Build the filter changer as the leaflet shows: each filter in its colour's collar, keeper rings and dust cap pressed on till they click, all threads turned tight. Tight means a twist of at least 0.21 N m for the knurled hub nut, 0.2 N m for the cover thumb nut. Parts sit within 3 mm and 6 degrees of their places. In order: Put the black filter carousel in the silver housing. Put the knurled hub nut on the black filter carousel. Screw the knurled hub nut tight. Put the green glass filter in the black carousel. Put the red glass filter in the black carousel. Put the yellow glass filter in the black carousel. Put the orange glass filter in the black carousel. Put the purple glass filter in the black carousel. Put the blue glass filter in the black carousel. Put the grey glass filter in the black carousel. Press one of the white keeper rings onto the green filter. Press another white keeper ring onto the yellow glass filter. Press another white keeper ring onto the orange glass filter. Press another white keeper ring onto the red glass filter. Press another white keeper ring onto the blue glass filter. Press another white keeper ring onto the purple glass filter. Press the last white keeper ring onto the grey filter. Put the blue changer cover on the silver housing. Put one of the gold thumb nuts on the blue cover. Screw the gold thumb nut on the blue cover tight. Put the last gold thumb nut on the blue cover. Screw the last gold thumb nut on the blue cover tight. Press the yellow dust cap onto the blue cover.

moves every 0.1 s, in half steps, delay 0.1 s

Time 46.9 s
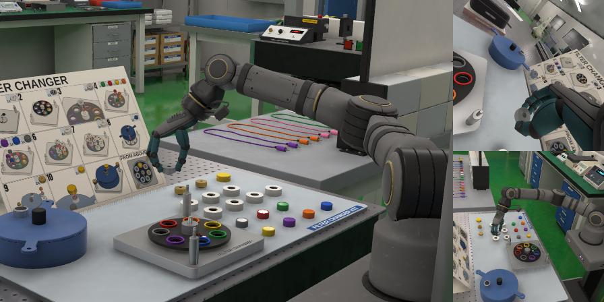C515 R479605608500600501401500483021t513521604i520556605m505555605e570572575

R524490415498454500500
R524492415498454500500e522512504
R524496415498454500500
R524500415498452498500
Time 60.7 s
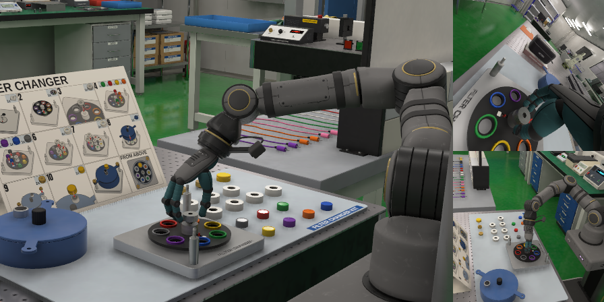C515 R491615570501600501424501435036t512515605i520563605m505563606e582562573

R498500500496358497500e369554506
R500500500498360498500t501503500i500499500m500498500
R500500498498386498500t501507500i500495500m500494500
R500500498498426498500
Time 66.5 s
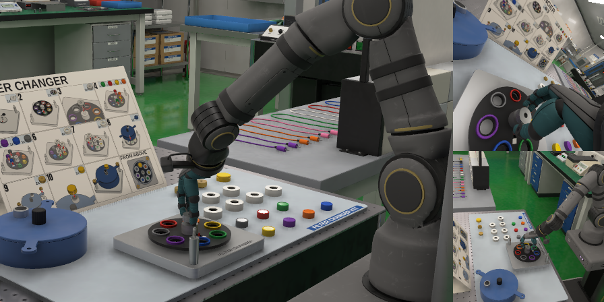C515 R491616569502600500456501590035t512515605i520563605m505563606e561517524

R499500504498406502500
R499500506498422502500
R499500506500428502500
R497500504498416502500e596560638
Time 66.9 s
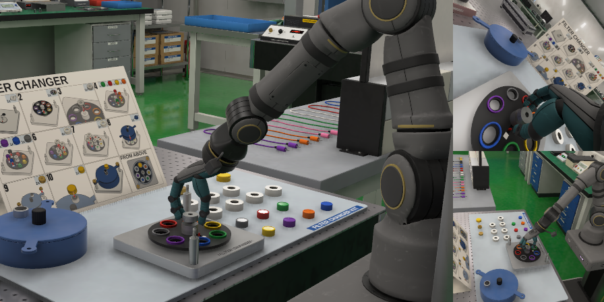C515 R491617569502600500415502552035t512515605i520563605m505563606e569519533

R497494504498396502500e613602666
R497492506496376501500e610648675
R497490507495364503500
R499494506495360503500
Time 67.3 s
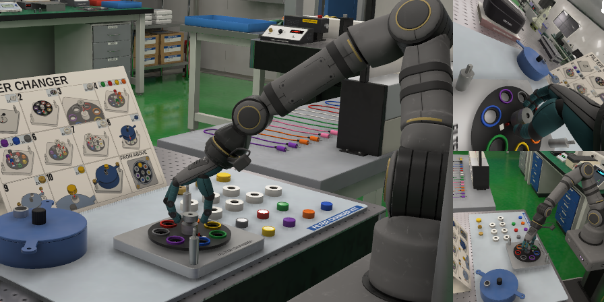C515 R491616569502600501400502493035t512515605i520563605m505563606e586539560

R499498504496358501500
R500500500496358499500
R500502500496358497500
R500502500496358497500
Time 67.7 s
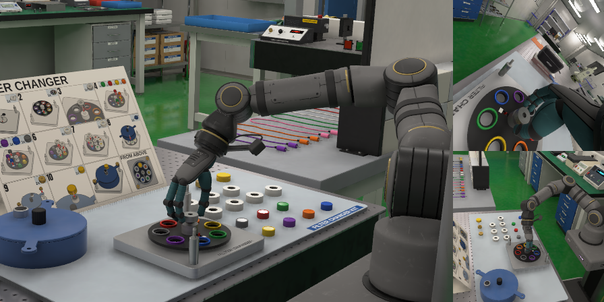C515 R491615570500600501438501421035t512515605i520563605m505563606e577560572

R500502500497360495500t500503500m500499500
R500500498497384495500t500507500i500496500m500495500e389532485
R500498498499424496500
R502498498498462498500t500506500i500496500m500495500
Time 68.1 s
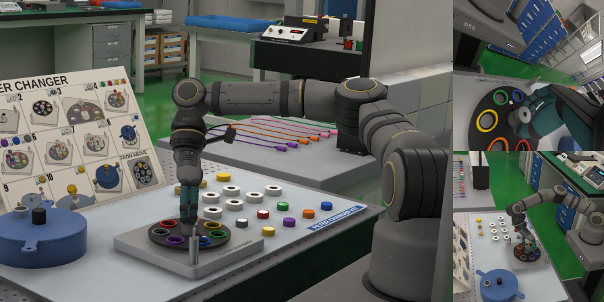C515 R490616570499600500510500400029t513519605i520561605m505561606e558566571

R502500500t500503500i500496500m500494500
Rt500500499i500496501m500495500
R500500500500500498500i500496500
Rt500505499i500499500m500498499
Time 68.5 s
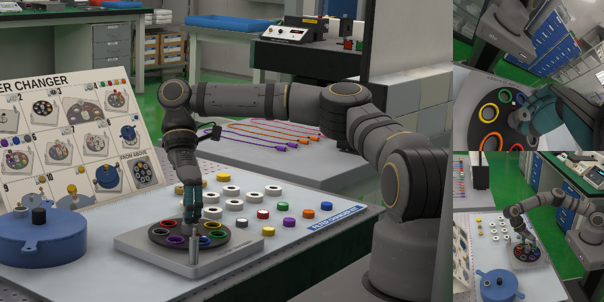C515 R491616569500600500520500402024t513520605i520557606m505556606e556567571

Rt501511498i499498499m500496498
R500500500500528500500t502517496i499495498m500493497
R500500500500570500500t502518495i499493498m500492497
R502500500500608500500i499493498m500492497e603480517
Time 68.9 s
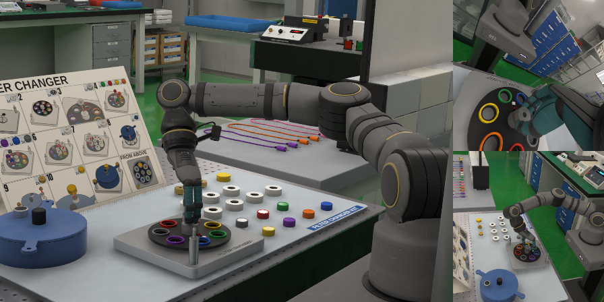C515 R490616569501600500513500401021t513522604i520557605m505556605e560566572

R502500500500626500500
R502500498500632502500i499493498
R502500498500634502500
R502500498500634502500e593418462
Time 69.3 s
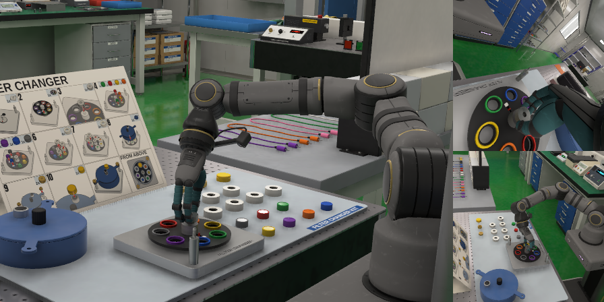C515 R490616570501600501445501417021t512523604i520556605m505555605e579558572

R500500498500634502500
R500500498500632502500
R501502496500630502500
R501502496500614502500
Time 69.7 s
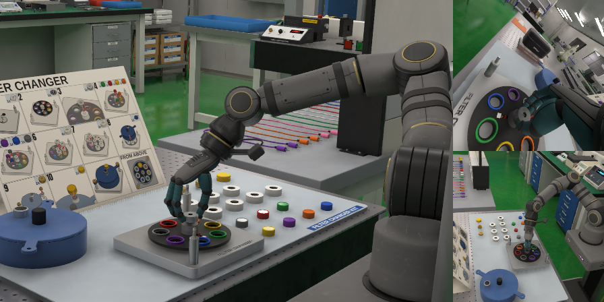C515 R491616570501600500402501480020t511522604i520556605m505555605e586537559

R500500498500590502500
R500500498500568500500
R500500498500558500500t506517495
R498502498502554500500
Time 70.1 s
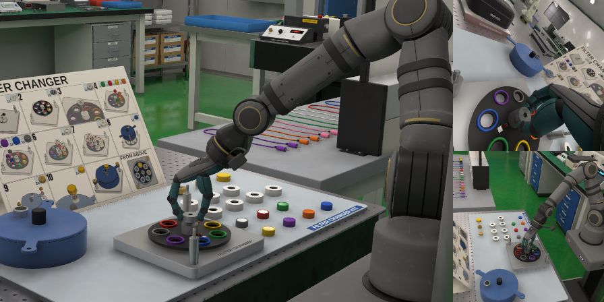C515 R491616569501600499405501532020t510523604i520556605m505556605e573521539

R498500498502552500500
R498498498502550500500
R498496498500548500500
R498496498500546500500
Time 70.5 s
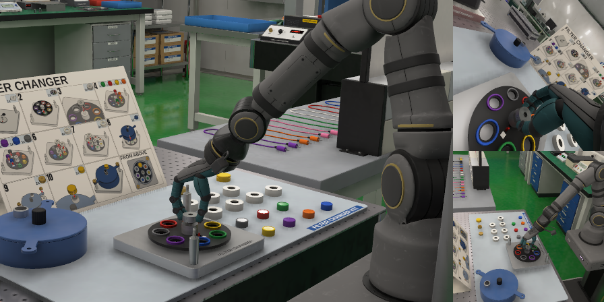C515 R491616569501600500420501559020t511523604i520556605m505556605e563517524

R498498500500546500500
R496498499500546500500
R496498499502566500500e479504494
R496498499502594500500
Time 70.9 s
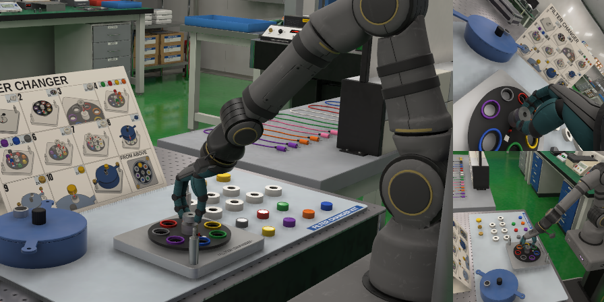C515 R491616569501600499439501579021t512523604i520557605m505556605e559517520

R496498501502618500500
R496498501502630500500
R496498501502634500500
R496498501502634498500
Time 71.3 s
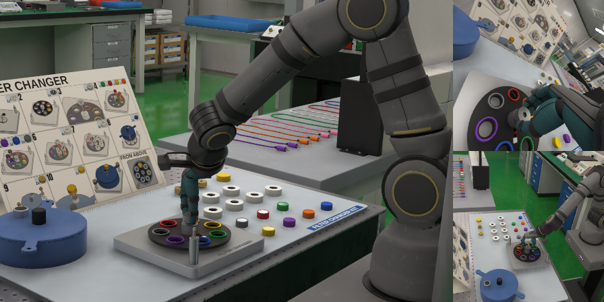C515 R491616569500600499501501600021t512523604i520556605m505556605e549521522

R496498501500634498500
R498500502500634498500
R498500502500634500500
R498500502500632500500
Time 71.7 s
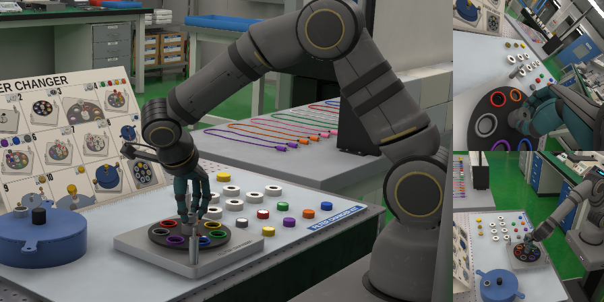C515 R491616569500600500572500570021t512523604i520556605m505556605e536530526

R497498504500602500500
R499498504500558498500
Rt505517495
hold
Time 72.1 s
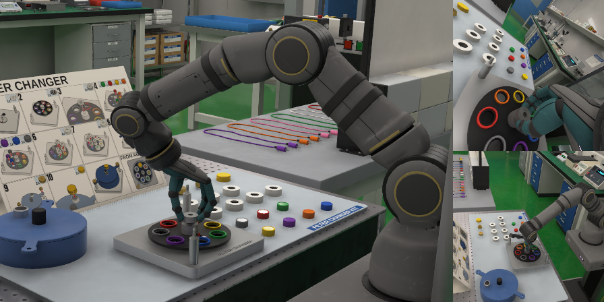C515 R491616569500600500597500523021t512523604i520557605m505556605e530537530

hold
R499498504500496500500t503511497i499495499m500494498
R499498504500482500500t501503500i500499500m500499500
R499498504500444500500t500499500i500501500m500501500
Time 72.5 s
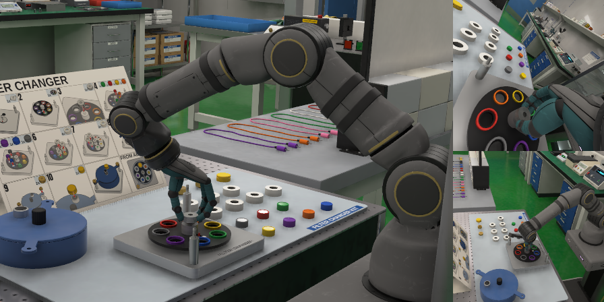C515 R491616569501600500597499523021t512523604i520557605m505556605e530537530

R499498504500402500500t500499500i500501500m500501500
R500498502500372500500t500498500i500502500m500502500
R500498500500360500500t500498500i500503500m500502500
R500500498500358500500t500494500i500506500m500506500
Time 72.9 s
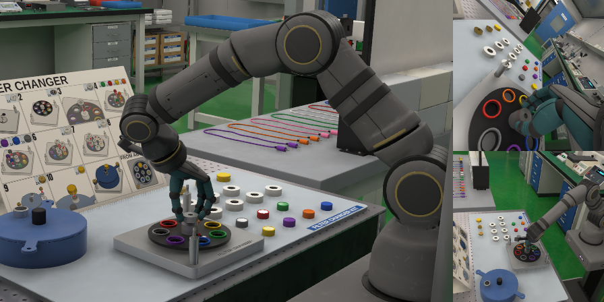C515 R490616570500600500571500571026t513520605i520559605m505558606e539528524

R500500498500358500500t500494500i500504500
R502500498500358500500t500496500m500503500
R502498498500360500500
R502498498500370500500m500500499
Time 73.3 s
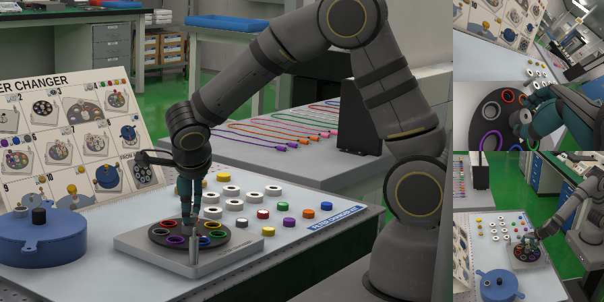C515 R490616569500600500494500600036t513515605i520563605m505563606e553519520

R502500500498382500500
R502500500498398500500e543492522
R502500502498418500500
R501498506500434502500
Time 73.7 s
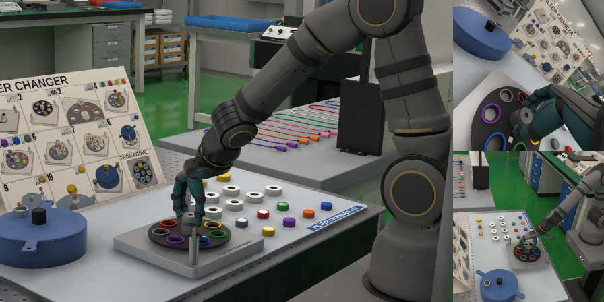C515 R491616569502600499432501573036t513515605i520563605m505563605e561517522

R501500506500444500500
R499500506500448502500
R500500502500442500500e559526588
R498502500498418500500
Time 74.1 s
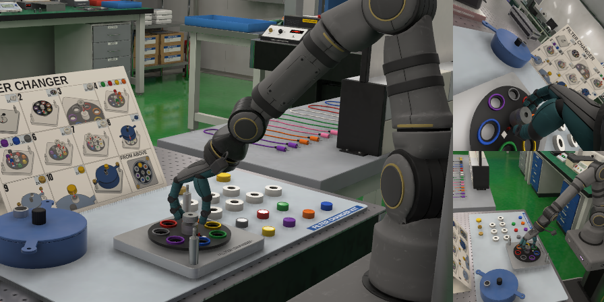C515 R491616569502600500412501547036t513515605i520563605m505563605e569519533

R498498502498390500500e604600662
R497494506498368502500
R499492508497360504500
R501498506498358502500
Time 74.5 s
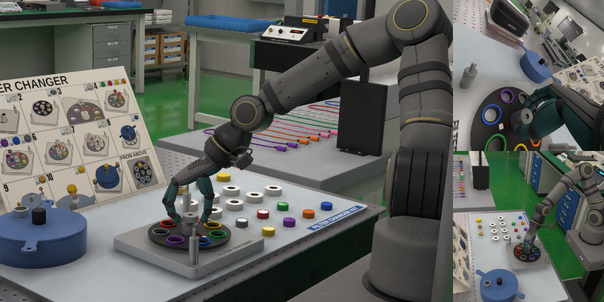C515 R490616569502600501401502485036t513515605i520563605m505563605e584538560

R502502502498358500500
R502504500498356498500
R500504498498356498500
R500504500499356496500
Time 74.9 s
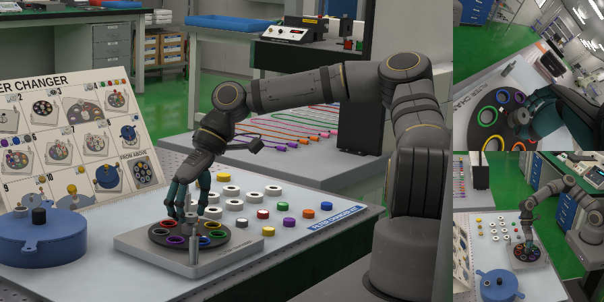C515 R491615570499600501444500417036t513515605i520563605m505563605e574558571

R500504498499364496500t500504500i500497500m500498500
R500504498499398496500t500506500i500495500m500496500
R500502498501438496500m500496500
Rt500505500i500495500m500496500
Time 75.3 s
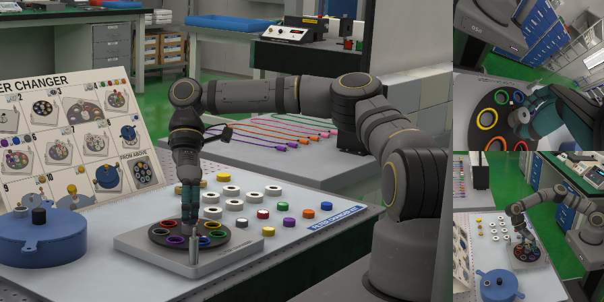C515 R490616569499600499513499401029t513518605i520560605m505561605e557563570

Rt500505500i500495500m500496500
R500502500500498498500t500502500i500495500m500496500
Rt500500499i499500500m500496501
Rt500502499i500498499m501500500
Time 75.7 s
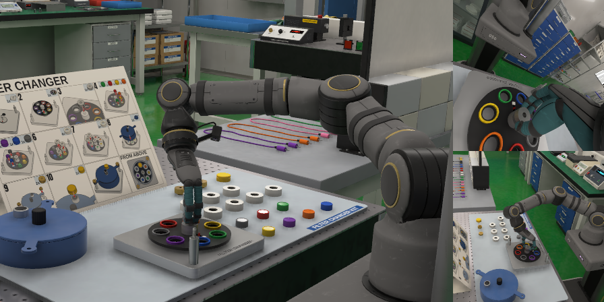C515 R491616569500600500520500402023t513521605i520557606m505557605e556563570

R502500500500508500500t501509498i499496499m500499499
R502500500502544500500t501515497i499492499m500496498
R502500500502586500500t502519495i499491498m500493497e576482516
R502500500500618500500
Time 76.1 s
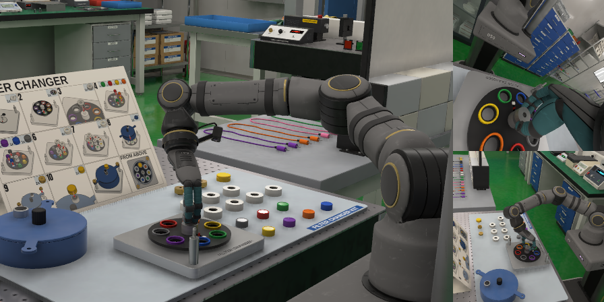C515 R491616569500600500508500400022t512522604i520556606m505556605e561562571

R500500500500630502500i499490497
R500500500500632502500i498491497
R500500500500632502500
R500500498500632502500
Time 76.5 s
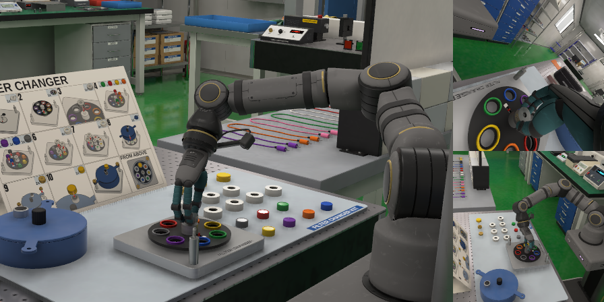C515 R491616569501600501438501422020t511522604i521555605m506556604e580552569

R500500500500632502500
R498502498500632502500
R500502498500628500500
R500500500500604500500t506518495
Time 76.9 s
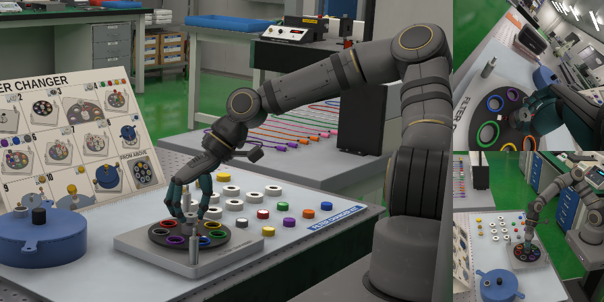C515 R491616569501600500401501488020t510522604i520555605m506556604e581531553

R500500500502578500500
R500500502502556502500
R498500500502548500500
R498500500500546500500e447476425
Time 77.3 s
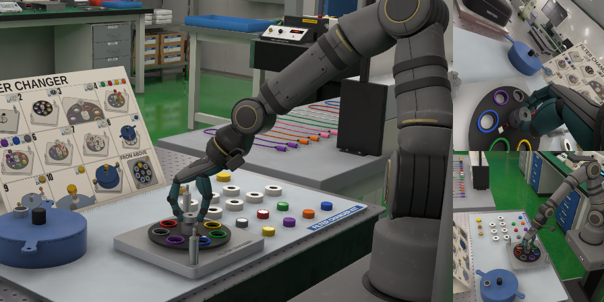C515 R491616569501600500406501535020t512523604i520556605m506556604e570520536

R498500500500546500500
R498500500500544500500
R498498500500542500500
R498498500500540500500
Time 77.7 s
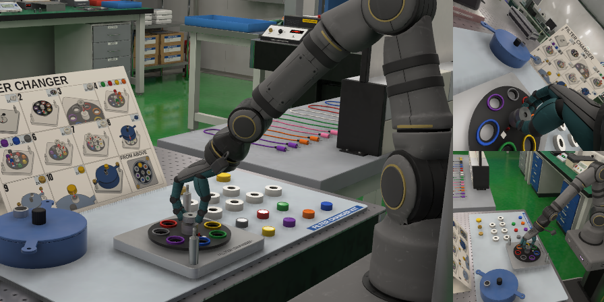C515 R491616569500600499419501559020t512523604i520556605m506556604e562517524

R498498500502540498500
R498498500502538498500
R496498499502540498500
R496500499500564498500
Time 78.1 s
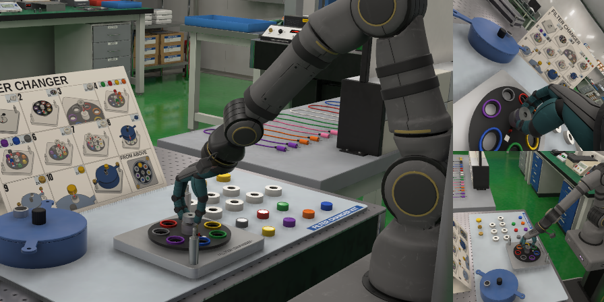C515 R491616569500600499435501576020t512523604i520556605m506557605e558517518

R496500501502594498500e459512490
R496498501502620498500
R496498501502630498500
R498498502502632498500
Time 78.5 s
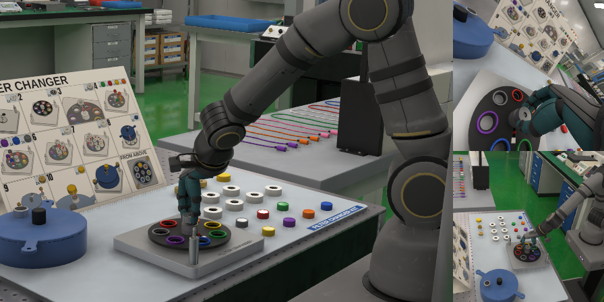C515 R491616569500600499484501599020t512523605i520556605m506556604e551520517

R498500502502632498500
R498500502501632496500
R498500502500632498500
R498500502500632498500
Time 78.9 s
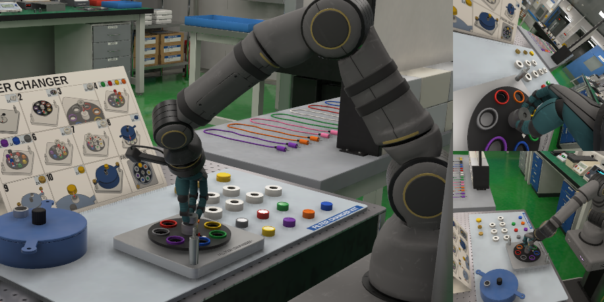C515 R491616569500600500558500581020t513523605i520555605m506556604e536528519

R498500502500630498500t505517495m499493498
R498500502498598498500
R500498502498554498500
hold
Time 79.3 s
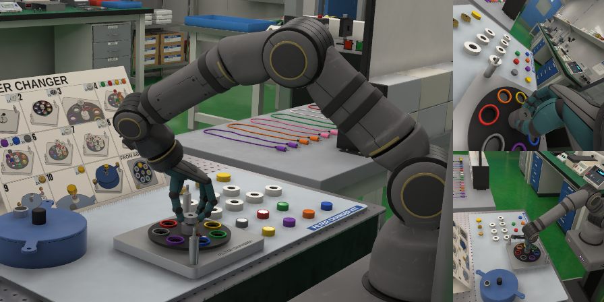C515 R491616569500600500597500526020t512523605i520556605m505556605e528538524

R500498500
hold
Rt504515496i499492498m500495498
R500500502500494500500t502506498i500497499m500498499
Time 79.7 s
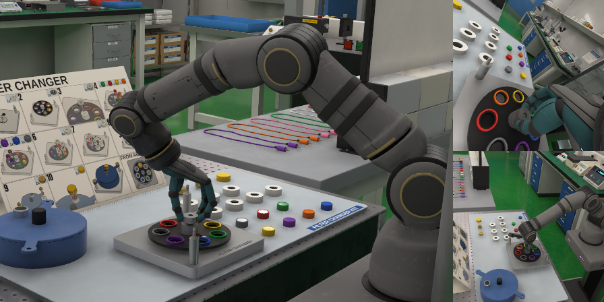C515 R491616569500600500598500522020t513523605i520556605m505556605e528538524

R500500502500486500500t500499500i500501500m500501500
R500498502500452498500t500499500m500501500
R498498502498410498500t500499500i500502500m500502500
R498498500498378498500t500499500i500503500m500502500
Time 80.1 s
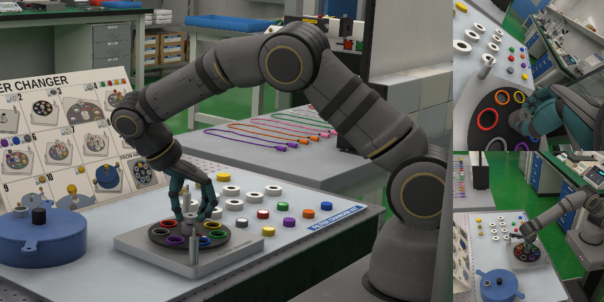C515 R491616570500600500593500536024t513520605i520557605m505557605e530535522

R500498498498364500500t500496500i500505500m500505500
R500498498500360500500t500494500i500505500m500506500
R500500498500358500500t500496500m501504500
R500500498500360500500i500502500
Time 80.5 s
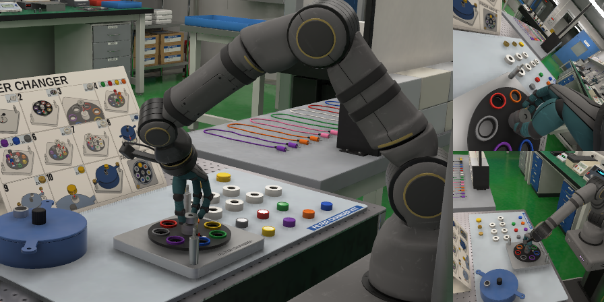C515 R491616570500600500541500591033t513516605i520562605m505562605e543524517

R500500498500362500500
R500498498500372500500
R500498498500384500500
R500500500498398500500
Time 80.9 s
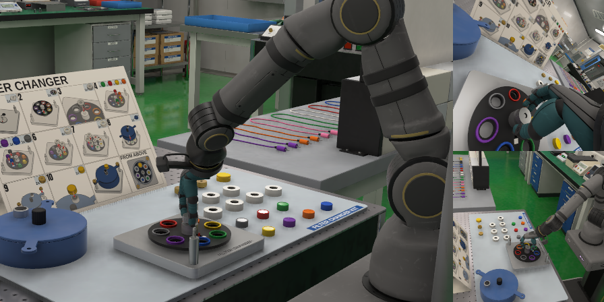C515 R491616569501600500464500593035t513515605i520563605m505563605e556518517

R500500502500418502500
R499498506500438502500
R499498506500452502500
R499500504500456500500
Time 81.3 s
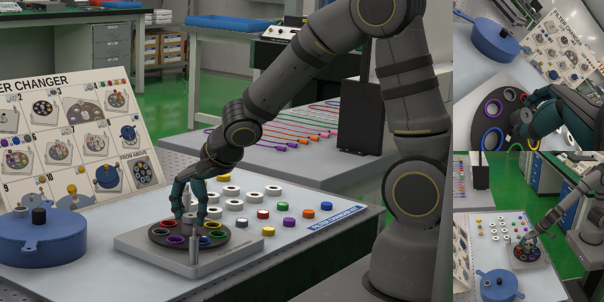C515 R491616569501600500425501566035t513515605i520563605m506563605e561517522

R502502502500456500500
R500500502500456500500
R500500502498446500500e552520581
R498500502498428500500
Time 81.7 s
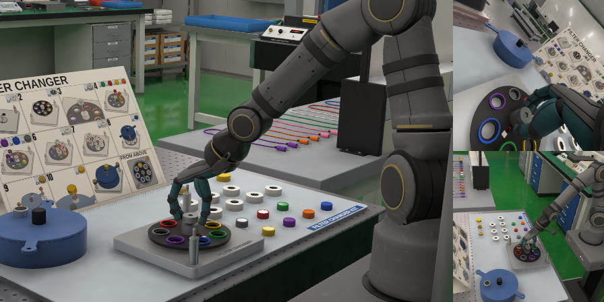C515 R491617569501600500411501545035t513515605i520563605m506563605e568519533

R498498502498408502500
R499496504500390502500e578590637
R499496506500376502500
R501498504500366502500
